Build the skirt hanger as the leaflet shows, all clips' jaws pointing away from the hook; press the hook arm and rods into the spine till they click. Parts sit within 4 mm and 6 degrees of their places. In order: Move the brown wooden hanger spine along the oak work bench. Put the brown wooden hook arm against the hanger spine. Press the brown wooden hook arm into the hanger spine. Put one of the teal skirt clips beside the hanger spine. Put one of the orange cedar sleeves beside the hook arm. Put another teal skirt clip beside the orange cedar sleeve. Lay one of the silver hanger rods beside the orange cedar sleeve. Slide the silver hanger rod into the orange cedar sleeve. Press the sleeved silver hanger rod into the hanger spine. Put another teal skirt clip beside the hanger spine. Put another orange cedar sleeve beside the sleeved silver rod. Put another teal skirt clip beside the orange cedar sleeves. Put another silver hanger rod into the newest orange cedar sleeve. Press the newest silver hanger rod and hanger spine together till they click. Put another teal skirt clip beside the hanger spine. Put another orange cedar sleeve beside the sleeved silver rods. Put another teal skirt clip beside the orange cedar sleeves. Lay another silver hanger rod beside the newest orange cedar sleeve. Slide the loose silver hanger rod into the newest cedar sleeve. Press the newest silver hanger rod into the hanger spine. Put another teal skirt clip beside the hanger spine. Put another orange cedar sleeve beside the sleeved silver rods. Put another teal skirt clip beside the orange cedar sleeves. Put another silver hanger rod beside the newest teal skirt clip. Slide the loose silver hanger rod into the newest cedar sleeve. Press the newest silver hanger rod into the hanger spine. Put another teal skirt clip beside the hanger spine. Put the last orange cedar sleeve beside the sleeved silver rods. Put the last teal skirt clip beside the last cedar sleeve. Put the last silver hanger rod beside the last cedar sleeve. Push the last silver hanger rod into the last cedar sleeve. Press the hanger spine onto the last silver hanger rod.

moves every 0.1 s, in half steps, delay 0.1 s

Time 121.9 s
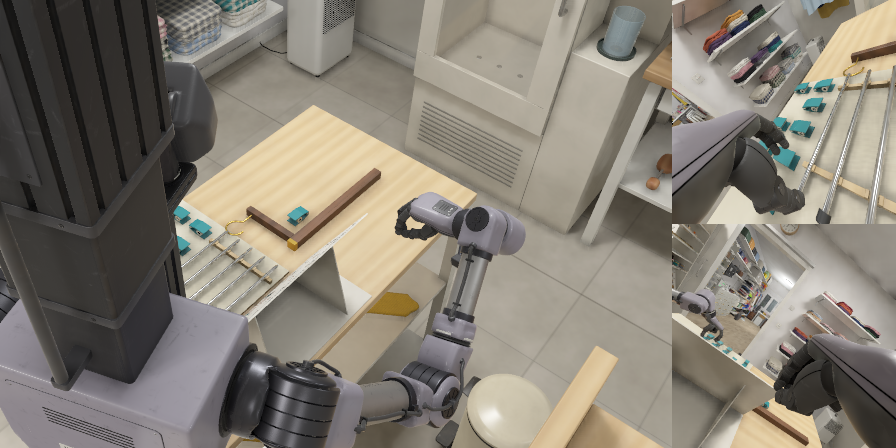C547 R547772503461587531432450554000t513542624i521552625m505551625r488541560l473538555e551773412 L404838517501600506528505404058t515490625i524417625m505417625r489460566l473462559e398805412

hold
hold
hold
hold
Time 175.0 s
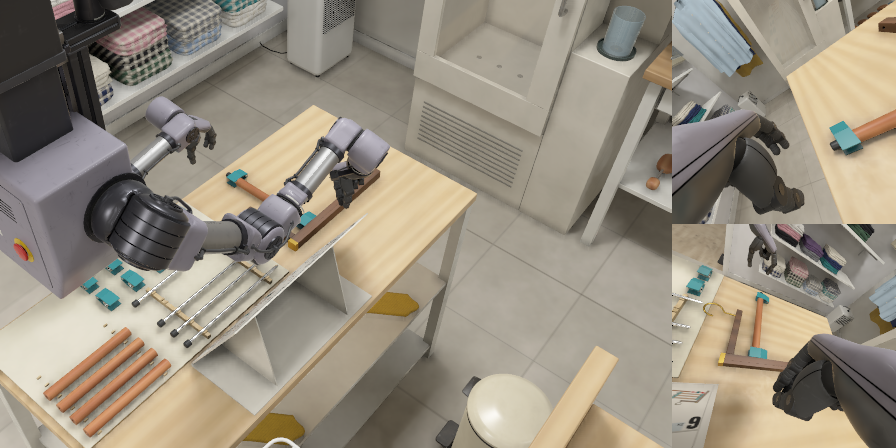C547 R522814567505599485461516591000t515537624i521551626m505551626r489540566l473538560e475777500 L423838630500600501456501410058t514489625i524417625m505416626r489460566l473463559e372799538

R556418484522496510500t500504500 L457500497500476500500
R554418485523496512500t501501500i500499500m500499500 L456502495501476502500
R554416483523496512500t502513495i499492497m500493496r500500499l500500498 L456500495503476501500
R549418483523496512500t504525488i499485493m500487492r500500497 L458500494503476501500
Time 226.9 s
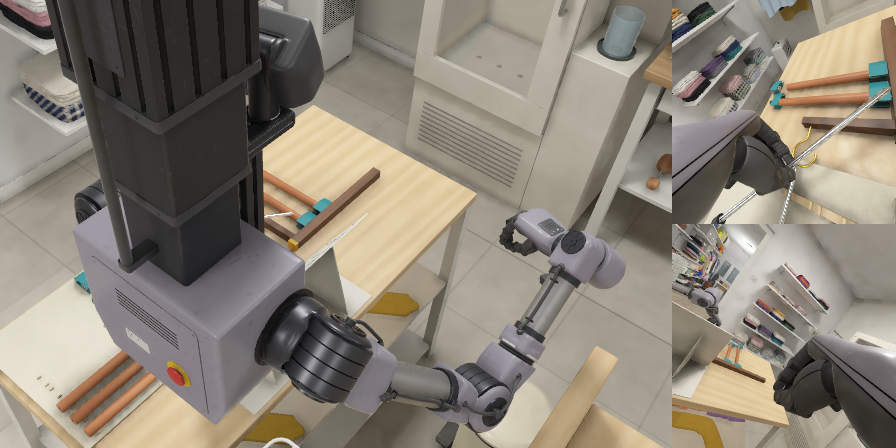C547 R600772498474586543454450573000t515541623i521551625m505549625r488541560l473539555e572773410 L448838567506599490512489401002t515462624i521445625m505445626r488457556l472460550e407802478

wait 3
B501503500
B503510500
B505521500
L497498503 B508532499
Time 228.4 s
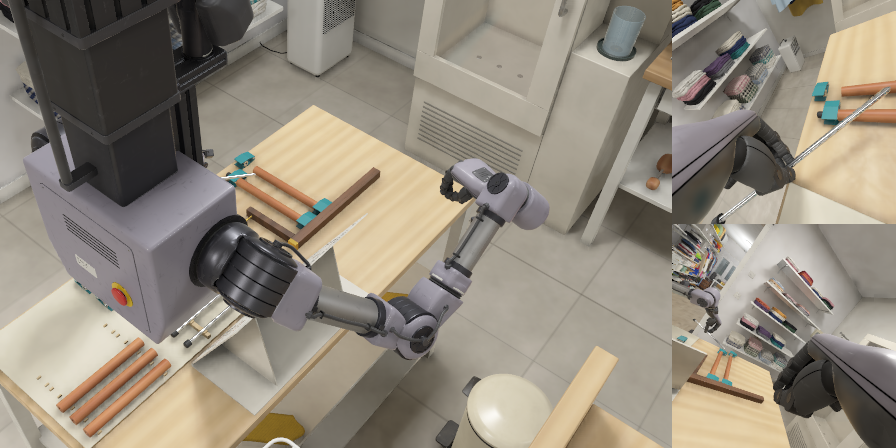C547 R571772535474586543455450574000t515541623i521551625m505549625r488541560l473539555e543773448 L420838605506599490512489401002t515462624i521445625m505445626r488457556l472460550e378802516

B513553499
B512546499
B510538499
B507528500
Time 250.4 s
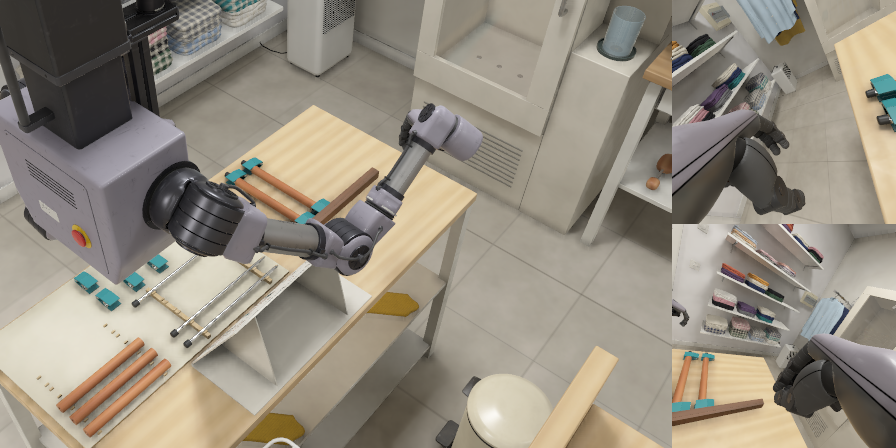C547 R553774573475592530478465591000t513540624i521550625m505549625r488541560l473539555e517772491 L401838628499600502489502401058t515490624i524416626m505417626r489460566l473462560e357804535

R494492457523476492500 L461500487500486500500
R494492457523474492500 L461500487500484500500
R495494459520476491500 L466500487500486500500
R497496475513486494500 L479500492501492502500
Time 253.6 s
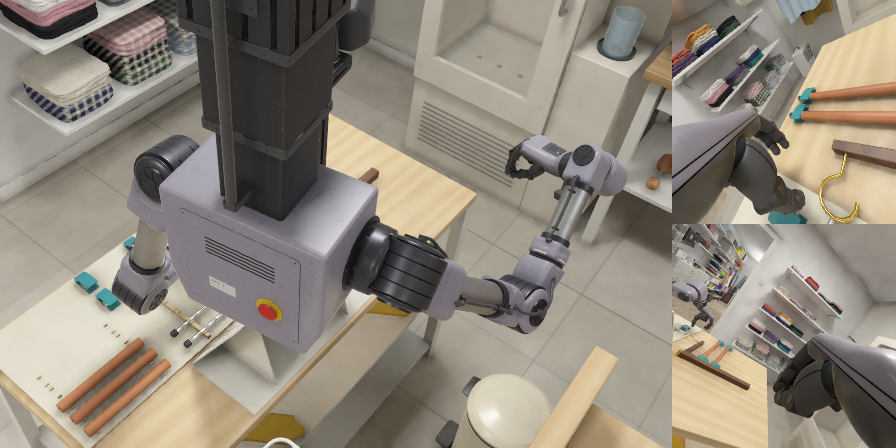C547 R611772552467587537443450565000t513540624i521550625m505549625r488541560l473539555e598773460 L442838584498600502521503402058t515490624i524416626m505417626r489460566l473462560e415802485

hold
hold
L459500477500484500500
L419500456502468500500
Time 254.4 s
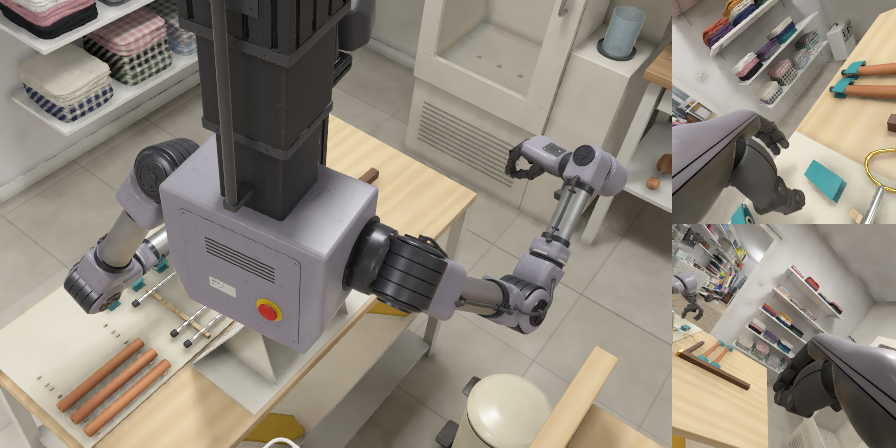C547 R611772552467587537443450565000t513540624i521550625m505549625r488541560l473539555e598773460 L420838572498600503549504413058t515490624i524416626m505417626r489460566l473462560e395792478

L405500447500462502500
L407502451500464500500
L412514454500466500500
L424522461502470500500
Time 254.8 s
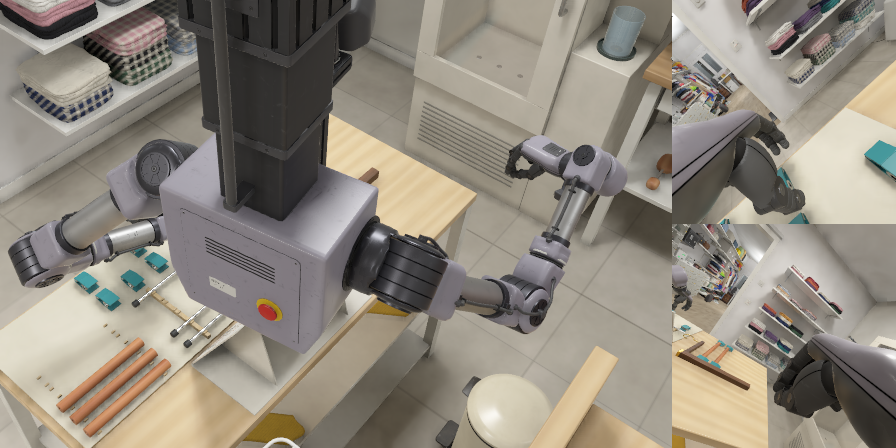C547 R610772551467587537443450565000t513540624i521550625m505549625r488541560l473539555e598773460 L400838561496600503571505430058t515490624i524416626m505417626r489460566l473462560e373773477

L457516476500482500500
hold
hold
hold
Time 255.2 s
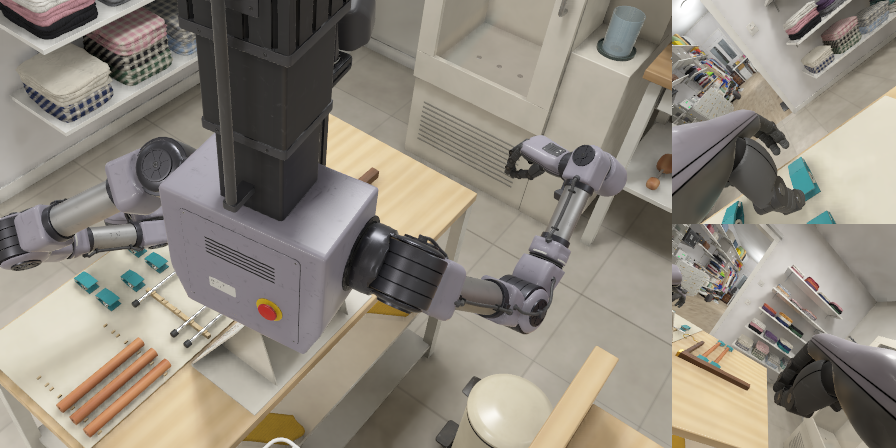C547 R611772552467587537443450565000t513540624i521550625m505549625r488541560l473539555e598773460 L392841557496600503578505438058t515490624i524416626m505417626r489460566l473462560e366763479

hold
L498522500500498500500
L498542500
L500550500
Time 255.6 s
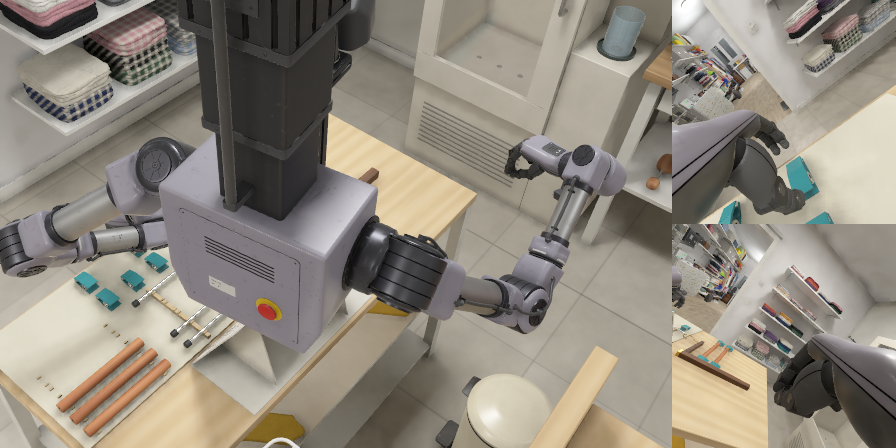C547 R610772552467587537443450565000t513540624i521550625m505549625r488541560l473539555e598773460 L391844557496600503579505439058t515490624i524416626m505417626r489460566l473462560e368766477

L498542500
L498524500
L500508500
hold
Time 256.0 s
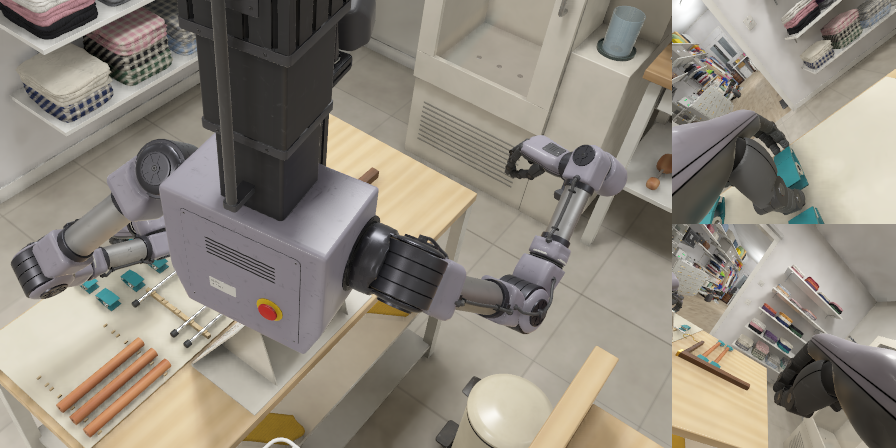C547 R611772551467587537443450565000t513540624i521550625m505549625r488541560l473539555e598773460 L391851557496600503579505439058t515490624i524416626m505417626r489460566l473462560e375775472

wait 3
Lt500496500i500503500m500504500
Lt500495500i500505500m500505500
Lt500495500m500505500
Lt500496500i500505500m500506500
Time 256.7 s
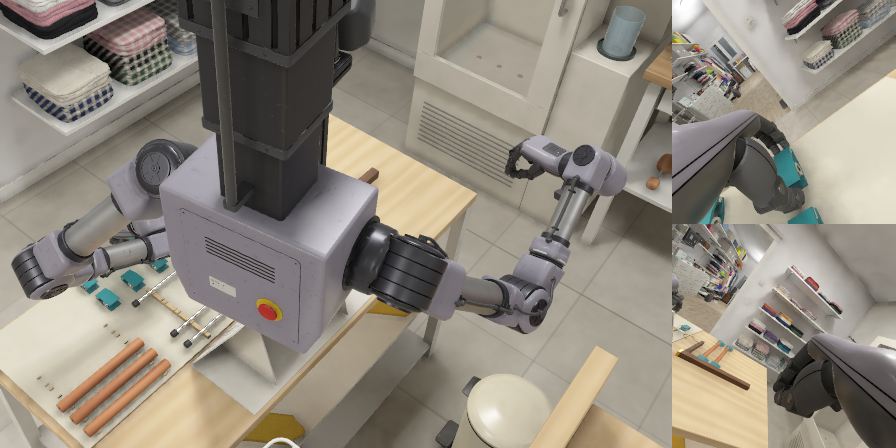C547 R611772552467587537443450565000t513540624i521550625m505549625r488541560l473539555e598773460 L391851557496600503579505439053t515487624i524419626m505420626r489460566l473462560e376776472

Lt500496500i500505500m500506500
Lt500501500i500505500m500501500
Lt500498500i500501500m500501499
Lt500492499i500502499m500503498r500500498l500500498
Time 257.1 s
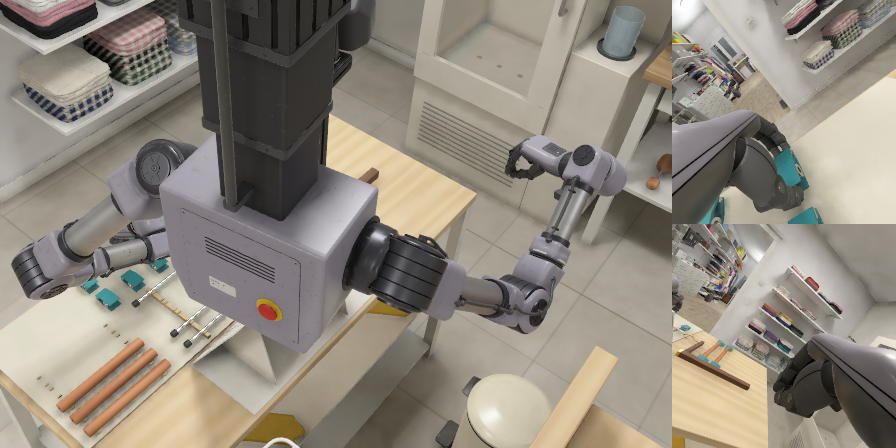C547 R611772552467587537443450565000t513540624i521550625m505549625r488541560l473539555e598773460 L391851557496600503579505439048t515486625i523423626m505423626r489460566l473462560e376775472

L500482500t500491499r500500497
L502450500t500491499i500503499m500504499l500500497
L516434506500506500500i500504500r500500497
L546442520500516500500t501494500m500505500r500500497l500500498
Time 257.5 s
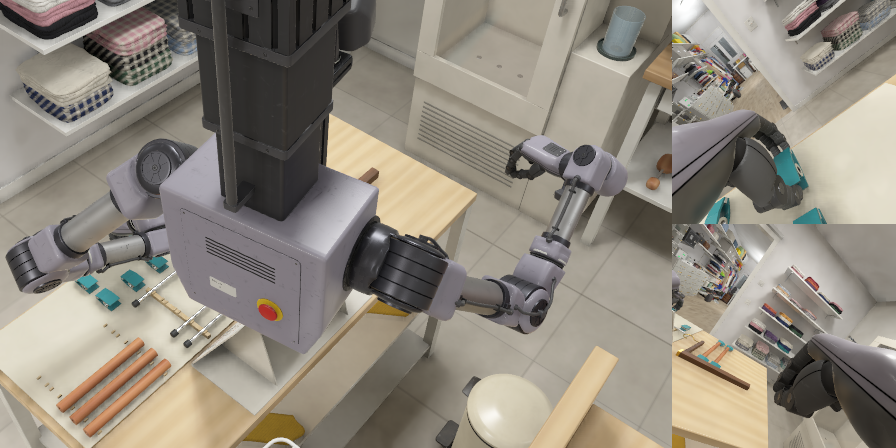C547 R611772551467587537443450565000t513540624i521550625m505549625r488541560l473539555e598773460 L392846557496600503579505439046t515484624i523423625m505423625r489460563l473462557e371771475

L574464533500526500500l500500498
L591486541500532500500m500505499r500500497l500500498
L594496545500534500500
L596500546500536500500r500499498l500499498
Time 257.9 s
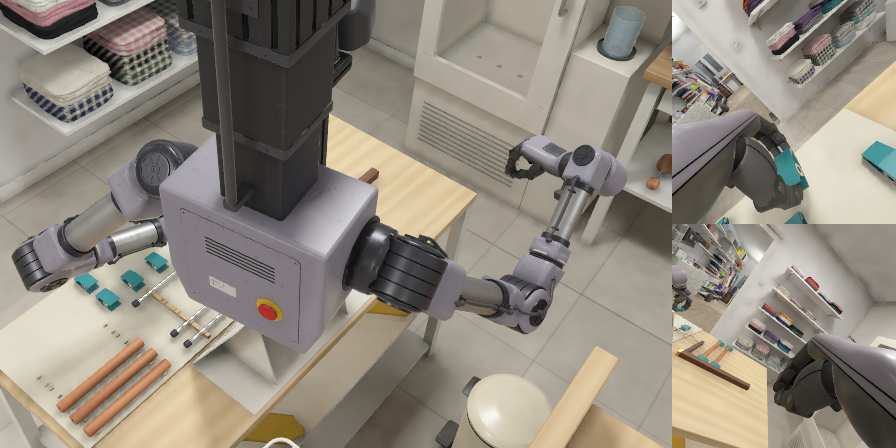C547 R611772551467587537443450565000t513540624i521550625m505549625r488541560l473539555e598773460 L406838563496600504567505426046t515485624i523423625m505424626r489460560l473462555e377778476

L594500547500536500500
L594500547500536500500
L594500545500536500500t500493499m500504499r500499499l500499499
L594500545502536500500
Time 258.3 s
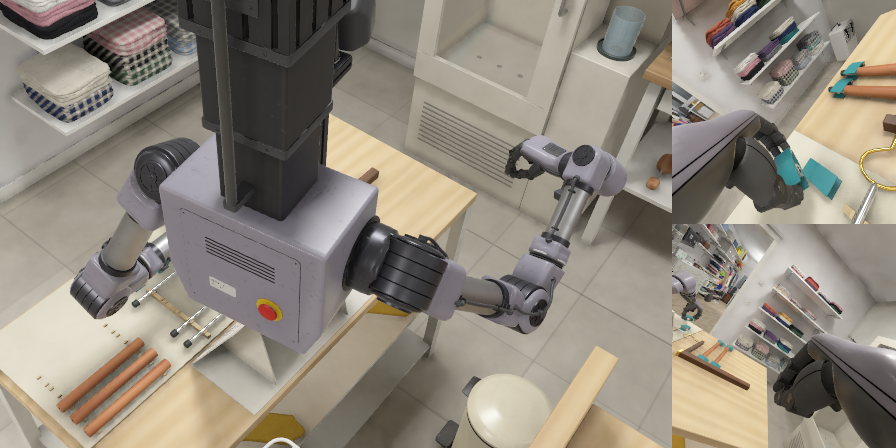C547 R611772552467587537443450565000t513540624i521550625m505549625r488541560l473539555e598773460 L427838574497600504544505410046t516485624i523423625m505424625r488459558l473462553e401796477

L596500546502536500500
L596500546500536500500
L573498536500528500500
L533500517
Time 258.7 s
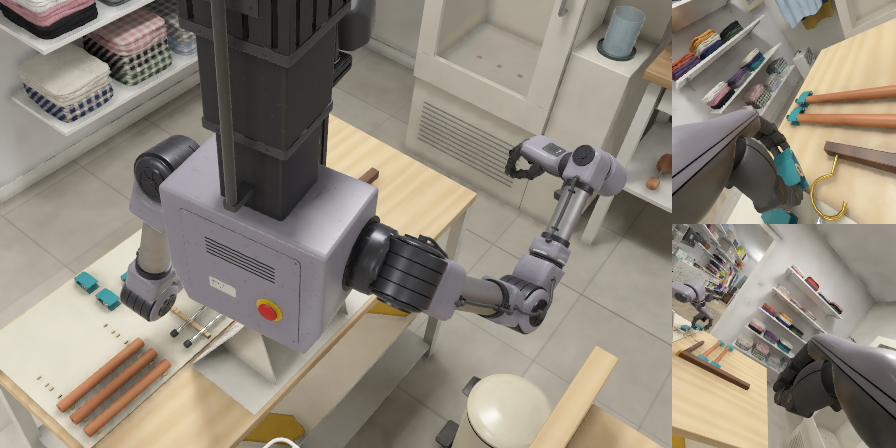C547 R611772551467587537443450565000t513540624i521550625m505549625r488541560l473539555e598773460 L448838584498600505518505402046t515485624i523423625m505424625r488458557l472461552e422803483

hold
hold
hold
L498498500500502498500
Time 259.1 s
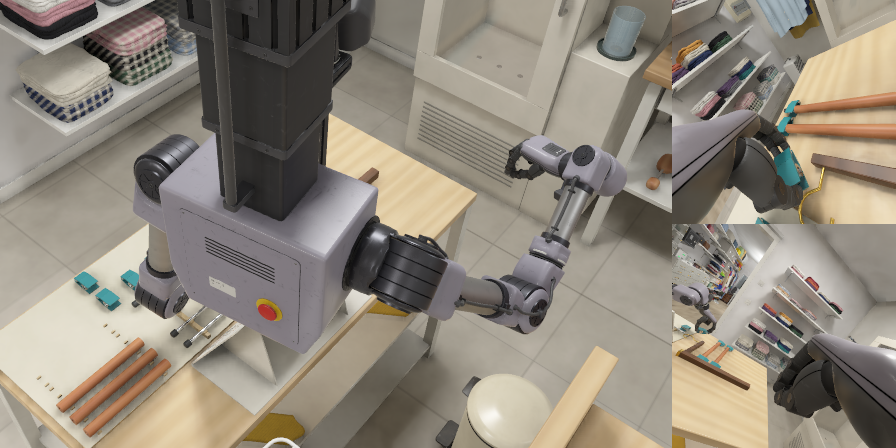C547 R610772551467587537443450565000t513540624i521550625m505549625r488541560l473539555e598773460 L452838587499600505513505401046t515485624i523423625m505424625r488458557l472461552e426804485

L505500503500504498500
L537500518500514500500
L575500535500528500500
L592498545500534498500
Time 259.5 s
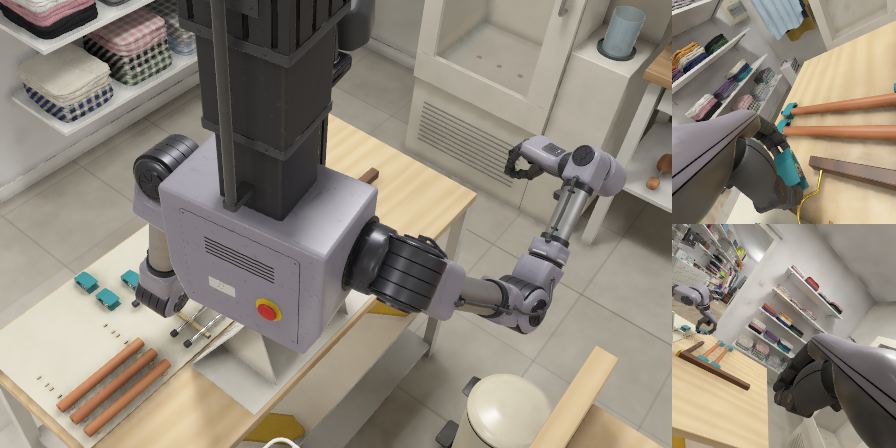C547 R610772551467587537443450565000t513540624i521550625m505549625r488541560l473539555e598773460 L455838588499600505507505400046t515485624i523423625m505424625r488458557l472461552e428804486

L592498547500534498500
L592500545500534500500
L594500545500536498500
L594500545500536498500
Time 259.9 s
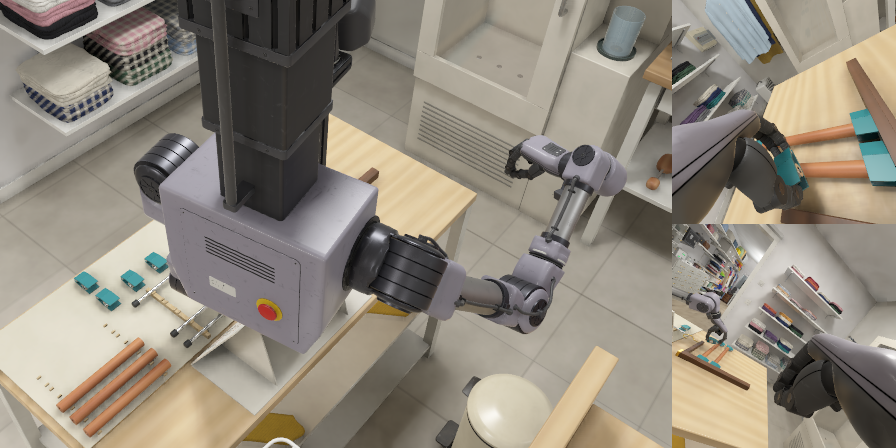C547 R610772552467587537443450565000t513540624i521550625m505549625r488541560l473539555e598773460 L475838598501600504481505402046t515485624i523423625m505424625r488458557l472461552e444804497

L589498544501534498500
L589498544501534498500
L589502544500534498500
L587510544500534498500
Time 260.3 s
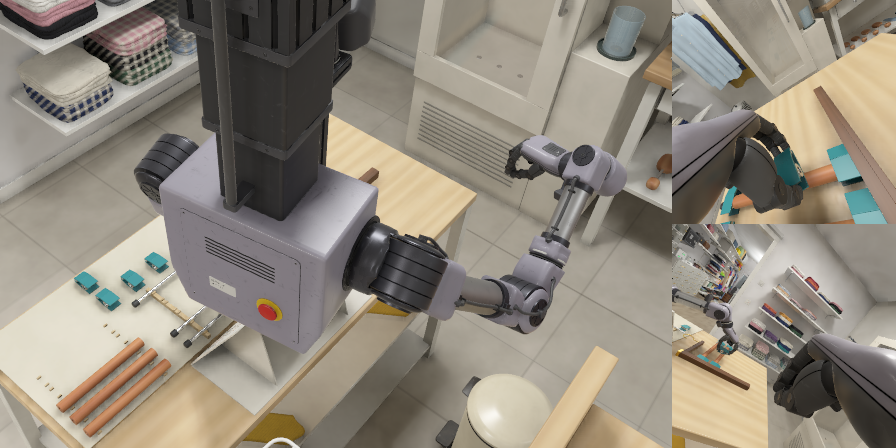C547 R610772551467587537443450565000t513540624i521550625m505549625r488541560l473539555e598773460 L496838608503600504456505410046t515485624i523423625m505424625r488458557l472461552e456800510

L578522539500530498500
L547548523500518500500
L516566508502506500500
L502550500
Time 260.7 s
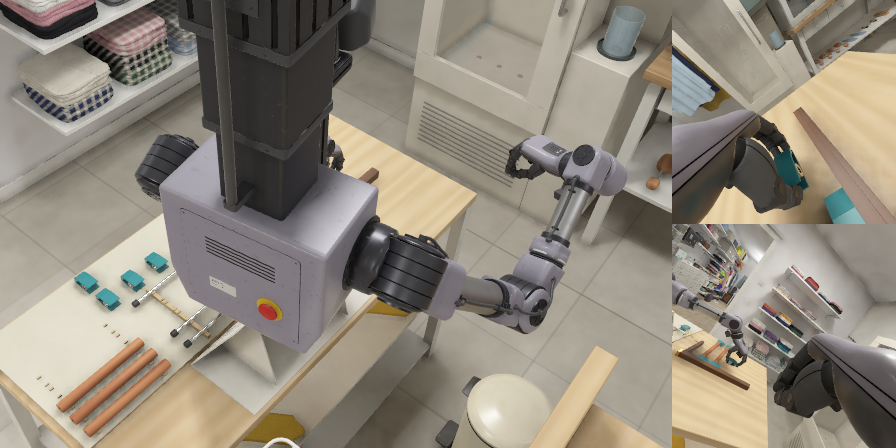C547 R611772552467587537443450565000t513540624i521550625m505549625r488541560l473539555e598773460 L512843617504600502438504422046t515485624i523423625m505424625r488458557l472461552e466792522

hold
hold
hold
L498502499
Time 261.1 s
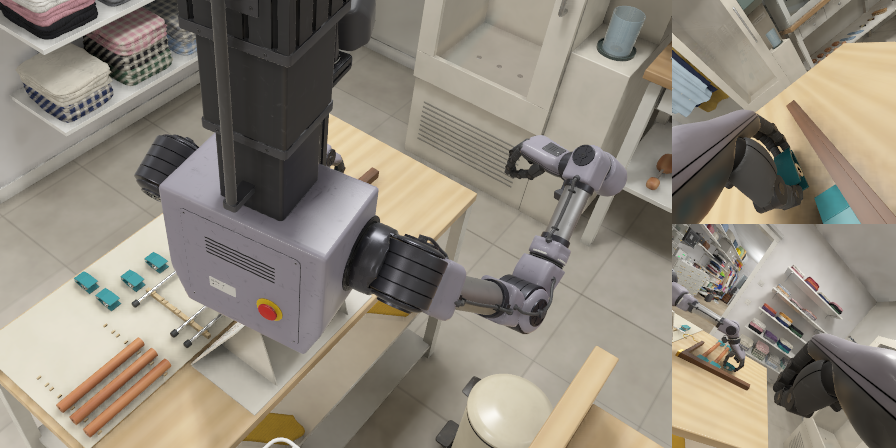C547 R611772552467587537443450565000t513540624i521550625m505549625r488541560l473539555e598773460 L513849617504600503437505422046t515485624i523423625m505424625r488458557l472461552e466791523

hold
hold
L498510500500502498500
L498520500499502496500
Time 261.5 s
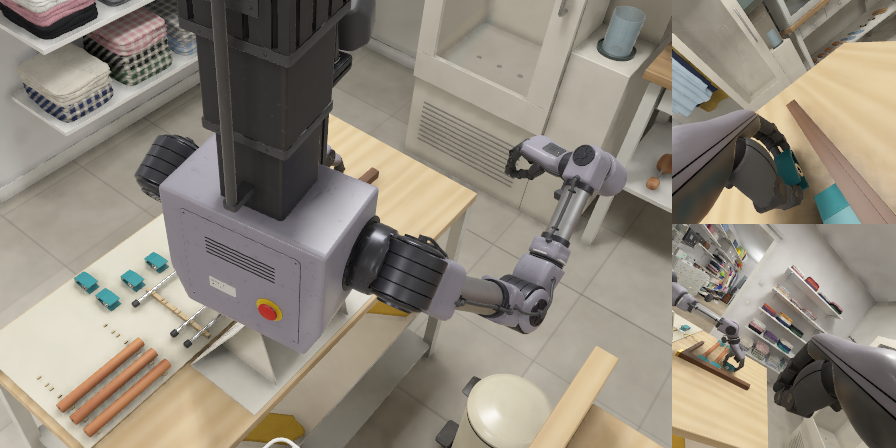C547 R611772552467587537443450565000t513540624i521550625m505549625r488541560l473539555e598773460 L512850617505600503437505422046t515485624i523423625m505424625r488458557l472461552e466791523

L498520500
L500514502
L500510500
L500502500
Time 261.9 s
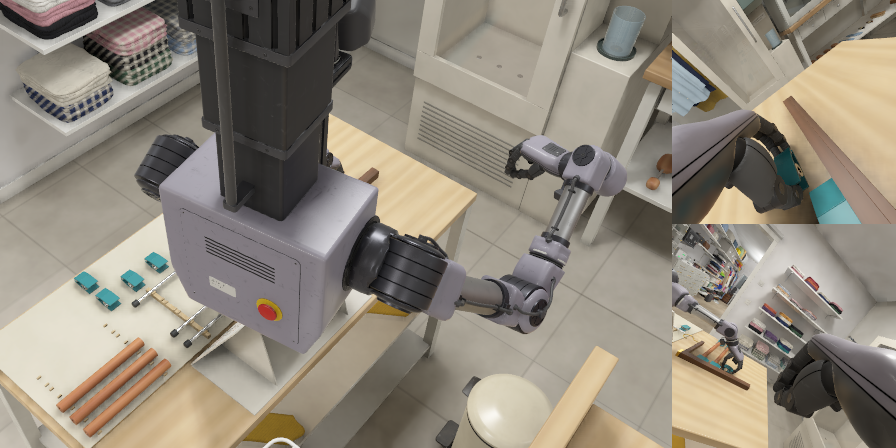C547 R611772552467587537443450565000t513540624i521550625m505549625r488541560l473539555e598773460 L512853617506600502437506423046t515485624i523423625m505424625r488458557l472461552e465791524

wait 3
Lt500497500i500502500m500502500
Lt500499500i500500501m500501500
Lt500501500i500499500m500499500
Lt500501500
Lt500501500i500499499m500499500
Lt500502500i500498500m500499500
Lt500506500i500495500m500494500
Lt500506500r500501504l500501503
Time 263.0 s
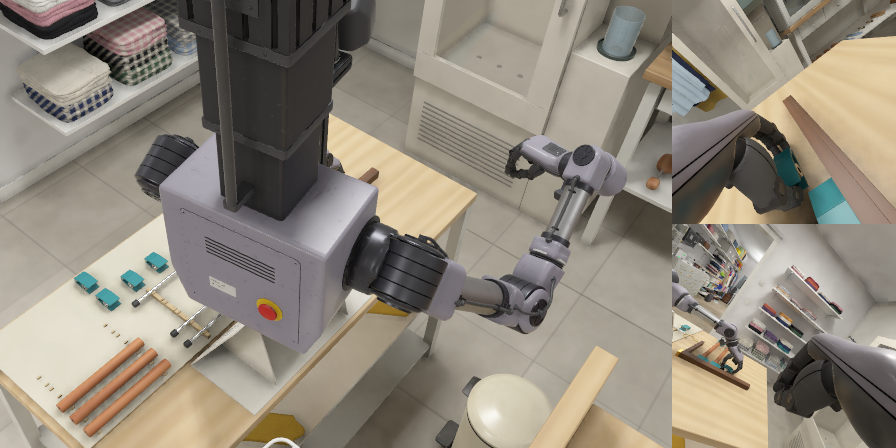C547 R611772552467587537443450565000t513540624i521550625m505549625r488541560l473539555e598773460 L512854617506600503437506423050t515486624i523421625m505422626r488458557l472461552e465791524

Lt500506500r500501505l500501505
Lt500504500m500499500r500501506l500501505
L498488500t500503500r500501505l500501504
L498466499
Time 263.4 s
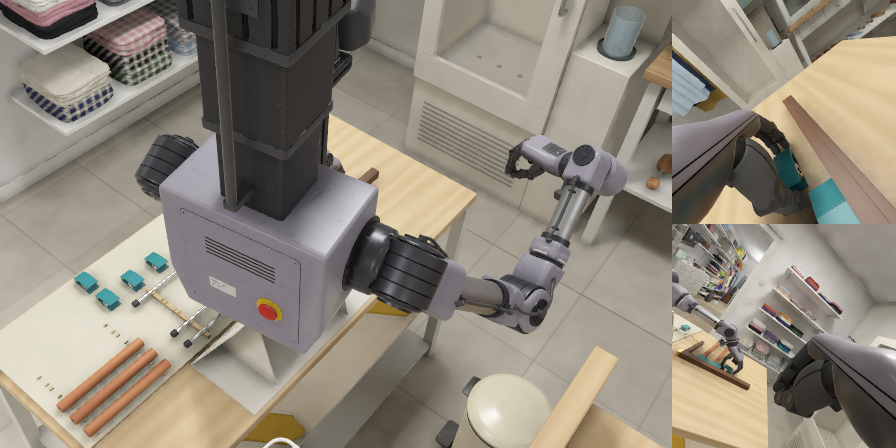C547 R611772552467587537443450565000t513540624i521550625m505549625r488541560l473539555e598773460 L512854617506600503437506423060t515492624i524417626m505416625r489459562l473462557e465791524

L498440500t500498500r500500502l500500502
L500422500t500497500r500500501l500500501
L500432500
L500470498
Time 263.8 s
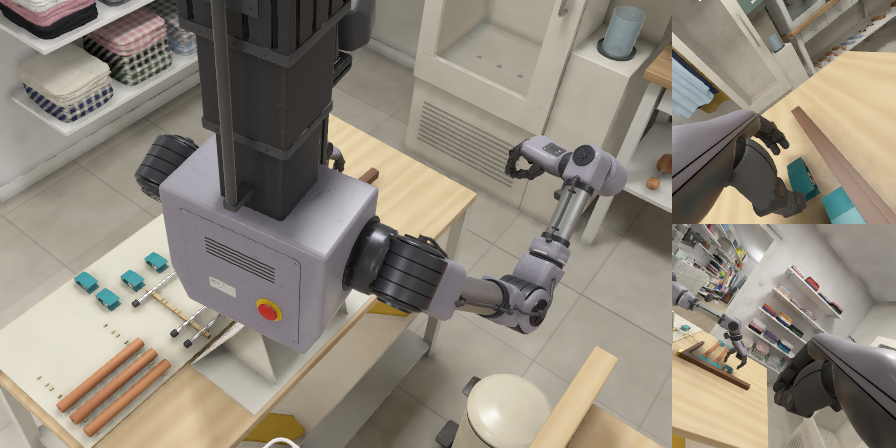C547 R611772551467587537443450565000t513540624i521550625m505549625r488541560l473539555e598773460 L512841617506600503437506423060t515492624i524417626m505417625r489460565l473462559e465792522

hold
hold
L500500502
B497500502
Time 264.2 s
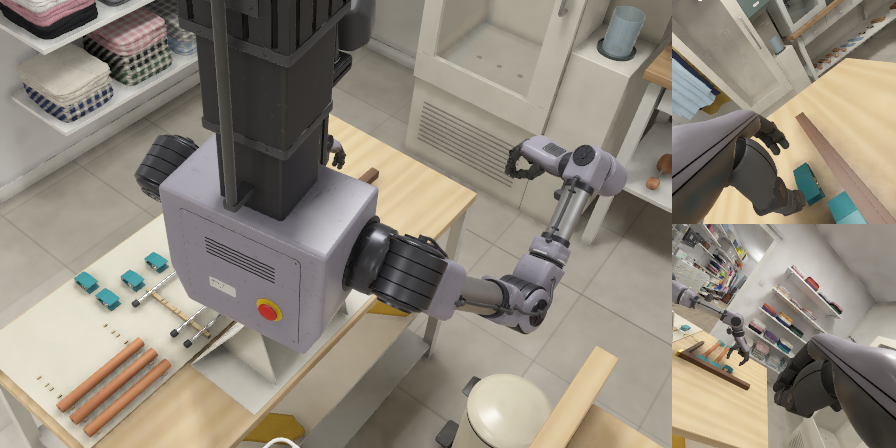C547 R611772551467587537443450565000t513540624i521550625m505549625r488541560l473539555e598773460 L512838616506600503437506423059t515491624i524417626m505417625r489460566l473462559e465792522

B489499508
B477498517
B464496526
B454495533
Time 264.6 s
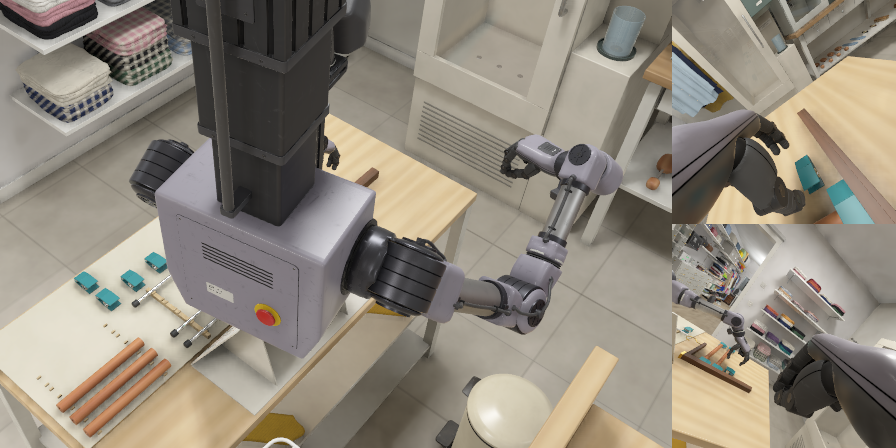C547 R606772551466587537441450563000t513540624i521550625m505549625r488541560l473539555e596773459 L506837613506600503439506421059t515491624i524417626m505417625r489460566l473462559e461792517

B446493539
B441492543
B439492545
B437492546
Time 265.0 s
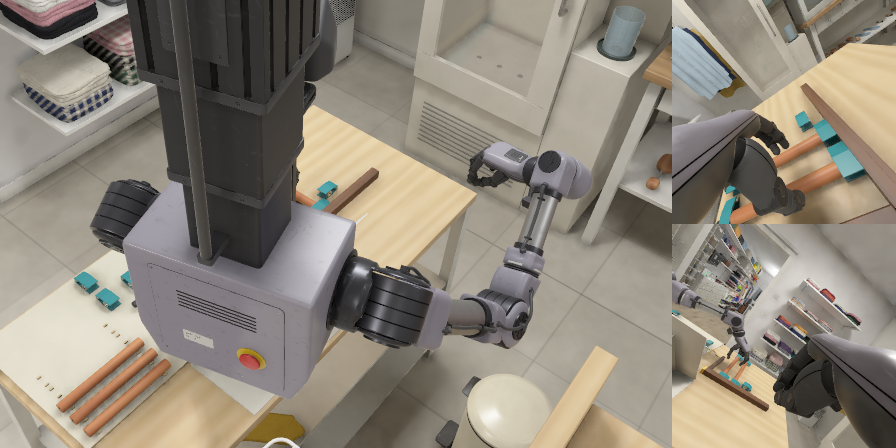C547 R586772542462587532434450556000t513540624i521550625m505549625r488541560l473539555e586773450 L479838593506600503448506415059t515491624i524417626m505417625r489460566l473462559e445792493

B440492544
B445493540
B453495535
B462496528
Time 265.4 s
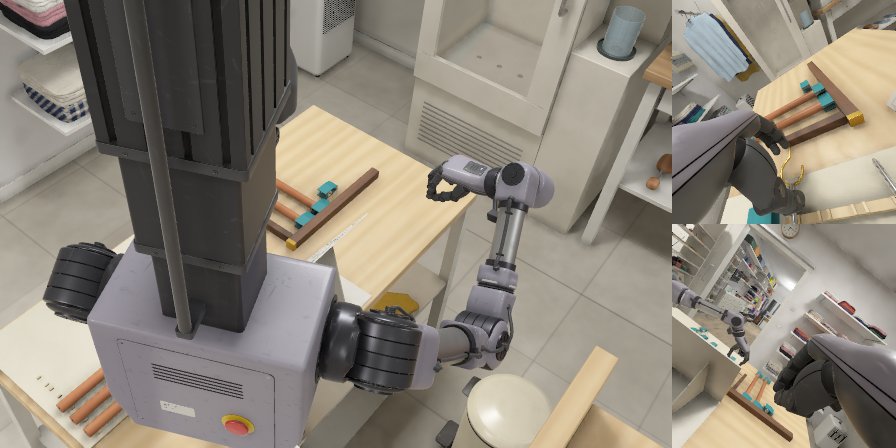C547 R563772529458587527427450547000t513540624i521550625m505549625r488541560l473539555e576773438 L450838564505600504460506408059t515491624i524417626m505417625r489460566l473462559e431792461

B473497520
B485498512
hold
hold
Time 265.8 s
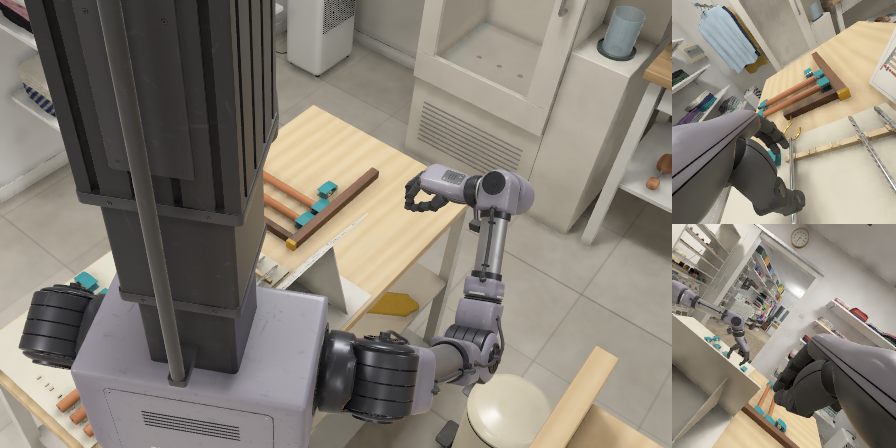C547 R552772522456587524424450542000t513540624i521550625m505549625r488541560l473539555e572773432 L437838550505600505467506406059t515491624i524417626m505417625r489460566l473462559e425792445

hold
hold
hold
hold
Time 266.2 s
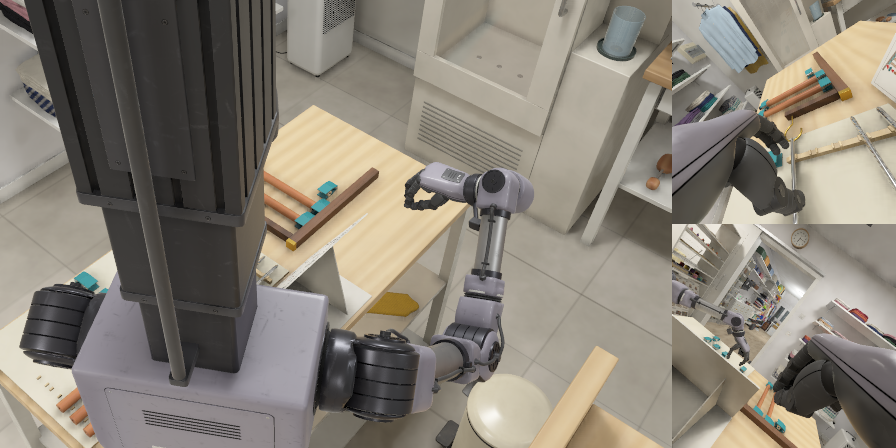C547 R553772523456587524424450542000t513540624i521550625m505549625r488541560l473539555e572773433 L438838551505600505467506406059t515491624i524417626m505417625r489460566l473462559e425792446

hold
L480500462500484500500t500497500i500503500m500503500
L457500425498468500500t500493500i499506500m500507500
L451504409496464500500t500490500i499509500m500510500
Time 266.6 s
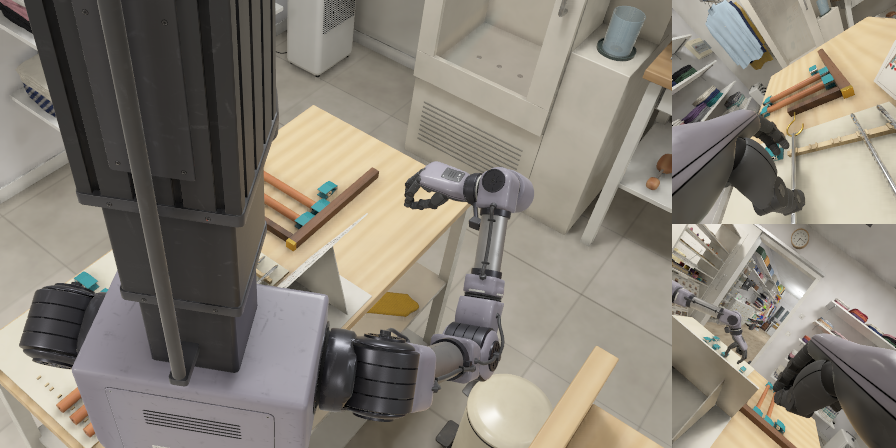C547 R553772523456587524424450542000t513540624i521550625m505549625r488541560l473539555e572773432 L435837545505600505475506403056t515489624i524418626m505418626r489460566l473462559e425794442

L451502410498464502500t500489500i499511500m500511500
L451500414498464502500t500490500i499505500m500505500
L451500411498462500500t500497500i499505500m500505500
L453500413496462500500t500498500i500503500
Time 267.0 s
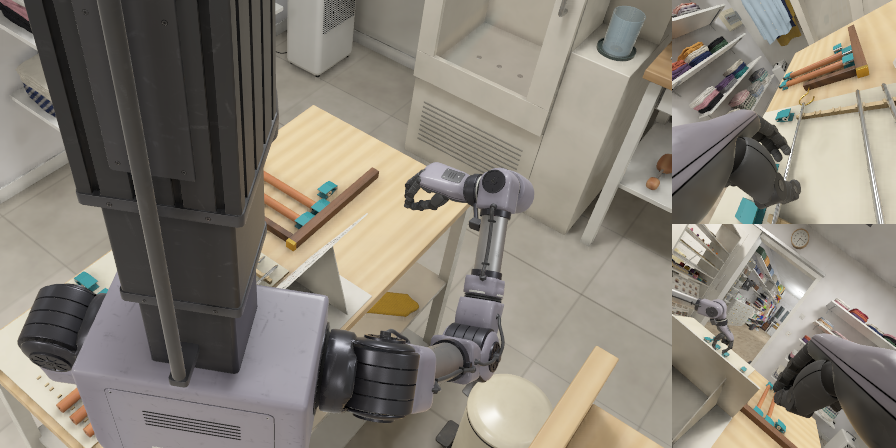C547 R553772523456587524424450542000t513540624i521550625m505549625r488541560l473539555e572773432 L422838523503600505506504400033t515477624i523429626m505429626r489460566l473462559e423803417

L453502413496464502500t500501500i500502500m500502500
L451502412496464502500t500495499i500503499m500503499r500500499l500500499
L449500410498462502500t500498500i500501500m500501500r500500501l500500501
L451500412498462502500i500502500m500502500r500499500l500500499
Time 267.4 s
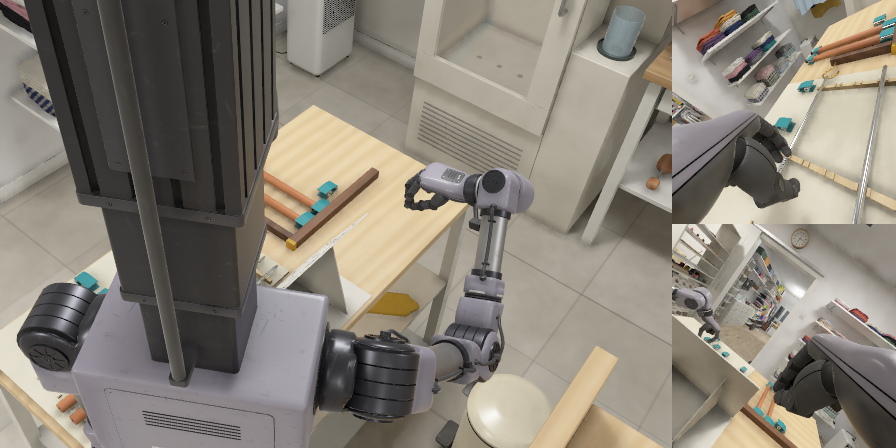C547 R553772523456587524424450542000t513540624i521550625m505549625r488541560l473539555e572773432 L412838504502600503533503406027t515475624i522432625m505432625r489460565l473462559e421805399

L452500415496464500500t500495499i500503499m500503499r500500498l500500498
L451500412496464500500t500500501i500499500m500499500r500500501l500500499
L449500410498462502500r500500501l500500501
L451502412498462502500t500502501
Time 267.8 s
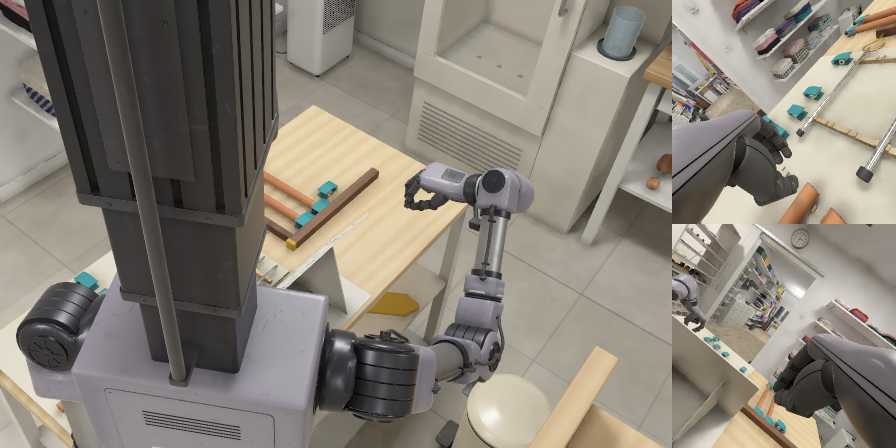C547 R552772523456587524424450542000t513540624i521550625m505549625r488541560l473539555e572773432 L403837487501600502555501416025t515473624i522433625m505433625r489460565l473462558e419804387

L452504415496464502500t500501500
L456512421496466502500
L459522429498470502500
L476516459498484500500
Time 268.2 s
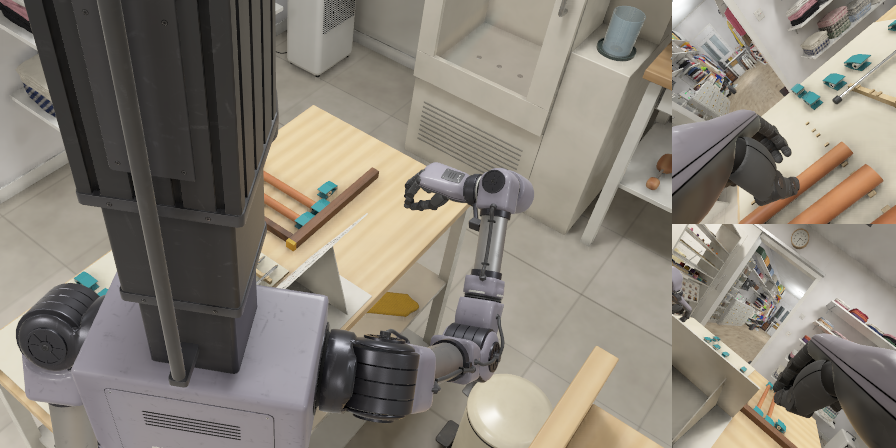C547 R552772523456587524424450542000t513540624i521550625m505549625r488541560l473539555e572773432 L393839468500600500575500434028t515475625i522431625m505431625r489460566l473462560e413800372

L491506485498494500500
hold
hold
hold
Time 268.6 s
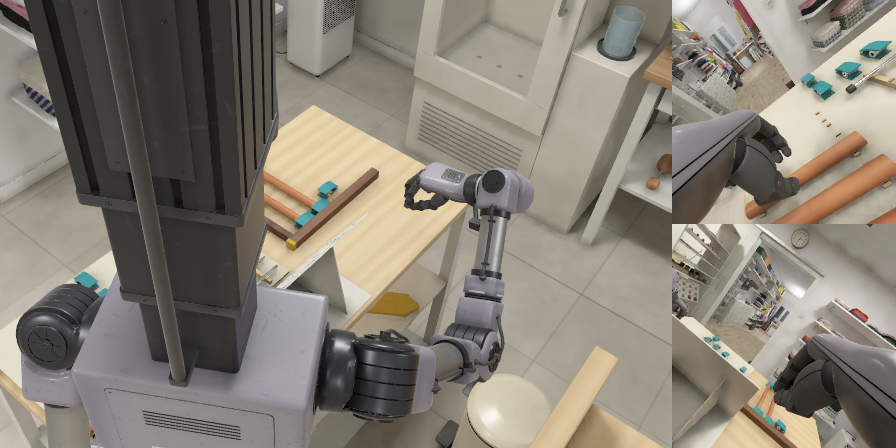C547 R553772523456587524424450542000t513540624i521550625m505549625r488541560l473539555e572773432 L391841465500600500579500438028t515475625i522431625m505431625r489460566l473462560e411798368

hold
hold
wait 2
L502522500
L502542502
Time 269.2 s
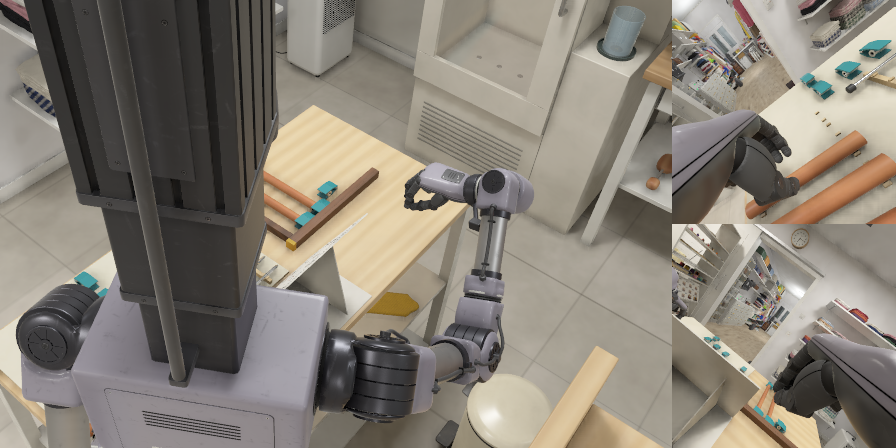C547 R553772523456587524424450542000t513540624i521550625m505549625r488541560l473539555e572773432 L391841465500600500578500438028t515475625i522431625m505431625r489460566l473462560e411798368

L500548500
L500542500502500500500
L500526500
hold
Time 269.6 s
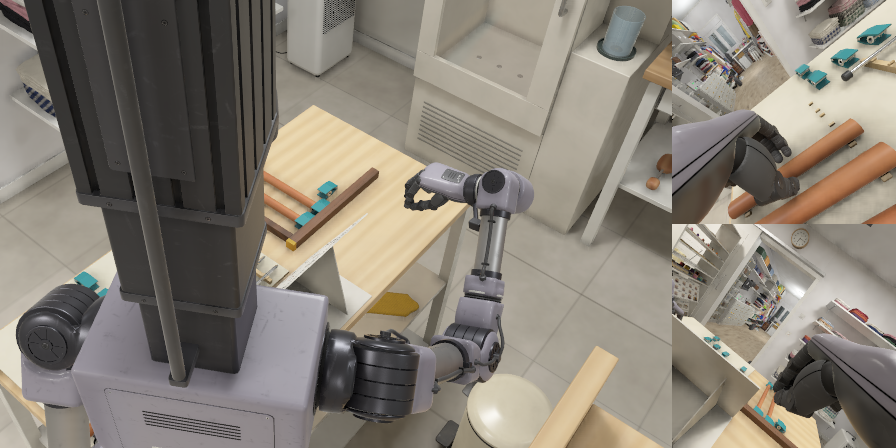C547 R552772523456587524424450542000t513540624i521550625m505549625r488541560l473539555e572773432 L391850465500600500579500438028t515475625i522431625m505431625r489460566l473462560e411798368

hold
hold
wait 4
Lt500496500i500503500m500504500
Lt500494500i500505500m500505500
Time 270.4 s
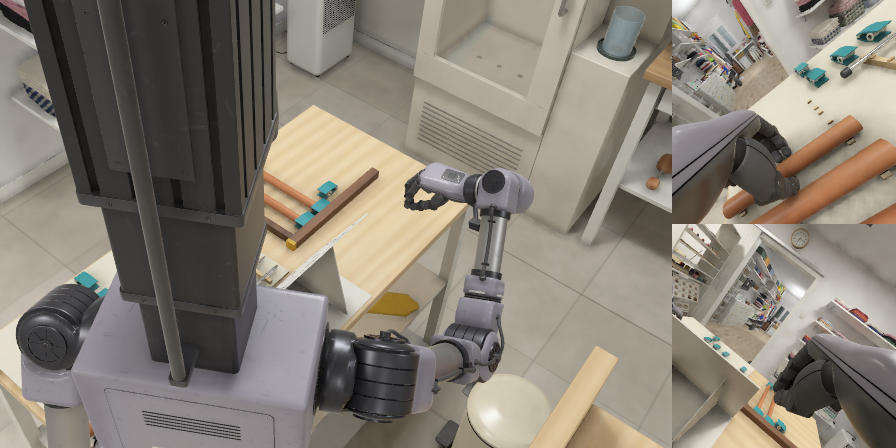C547 R553772523456587524424450542000t513540624i521550625m505549625r488541560l473539555e572773432 L391851465500600500578500438028t515474625i522432625m505432625r489460566l473462560e411798368

Lm500505500
Lt500498500i500501500m500501500
Lt501489497i500505499m500505498r500500498l500500499
Lt502479493i499509497m500509496r500500497l500500497
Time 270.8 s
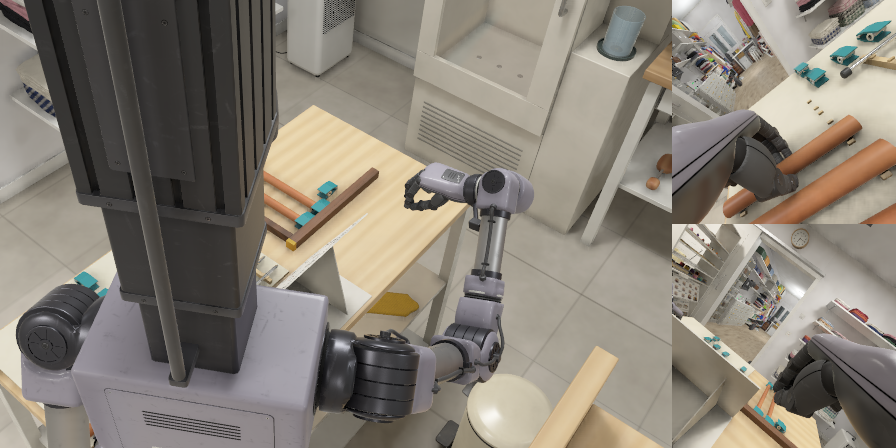C547 R553772523456587524424450542000t513540624i521550625m505549625r488541560l473539555e572773432 L391851465500600500578500438020t515471625i522435625m505435625r489460566l473462559e411798368

L500482502t502477491i499511496m500511495
L500450502t502479493i499511497m500511496r500500497
L500434516500506500500t502481494i499511497r500500497l500500498
L499442546500518500500l500500498
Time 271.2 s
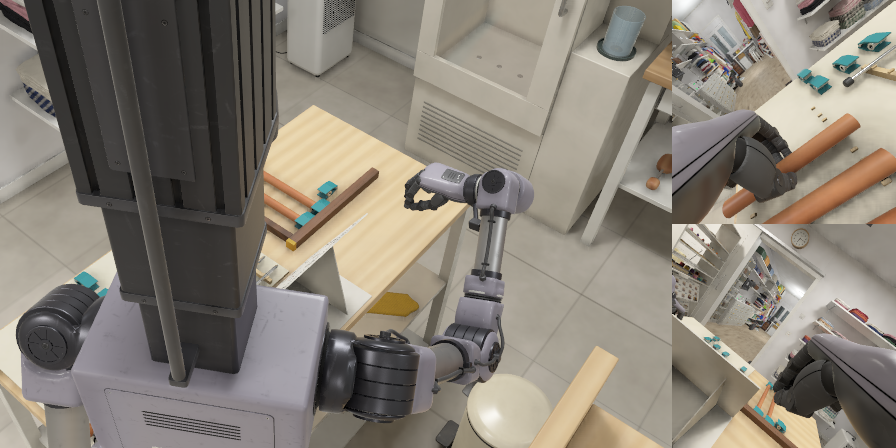C547 R553772523456587524424450542000t513540624i521550625m505549625r488541560l473539555e572773432 L391844466500600501578500438017t515468624i522436625m505436625r489460563l473462557e411798368

L498462574500528500500i499510497m500510496r500500497l500500498
L497482588500534500500t502482494i499509497m500509496l500500498
L497496592500536500500t502484495i499508498m500508497r500499497l500499498
L499500592500536500500t502485496i499507498m500507498r500499497l500499498
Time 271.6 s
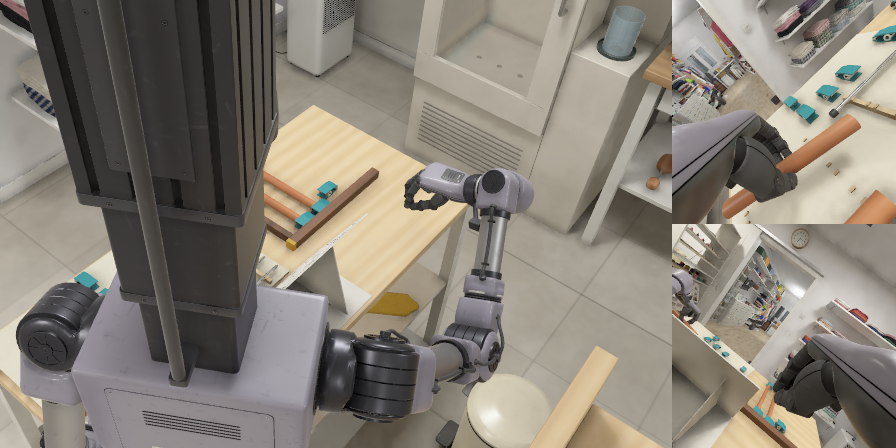C547 R553772523456587524424450542000t513540624i521550625m505549625r488541560l473539555e572773432 L390838484500600500560500420018t515469624i522436625m505437625r488459559l473462554e402802384

L498498596500536500500t502486496l500499498
L498498596500536500500t501487496r500499498
L496498574502528500500t501488496i500506498m500506497l500499499
L499500534r500499499l500499499
